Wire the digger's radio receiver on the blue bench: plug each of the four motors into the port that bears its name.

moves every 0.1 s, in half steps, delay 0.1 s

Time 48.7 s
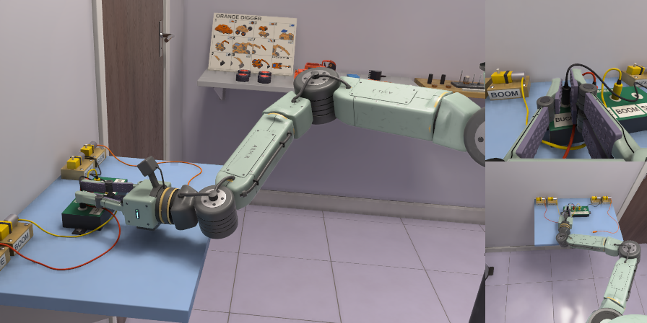C522 R436595450405506529529497596010e542556499

R500528503499484493500
R501526504499474493500
R501526504499470493500
R501526504499468493500
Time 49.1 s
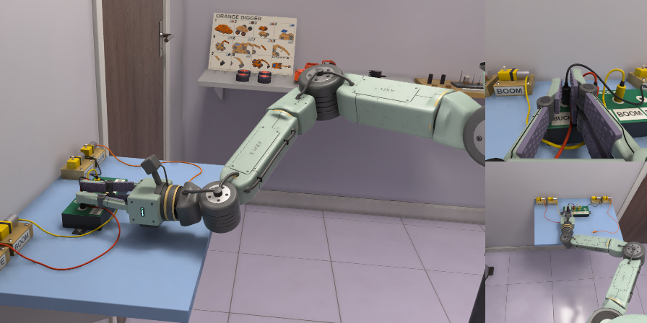C522 R436596450401506510510498599010e548554506

R501526504500468492500
R500526503500472492500
R500526503500478492500
R501526501500492492500
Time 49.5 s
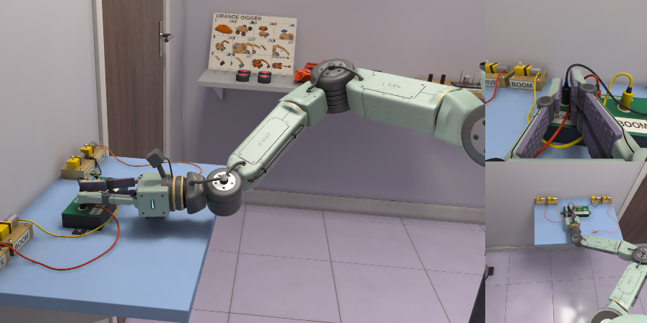C522 R436596451400506493493498600010e554553512

R500526500502506493500
R500526497502516493500
R500526497500520492500
R500518497499518496500
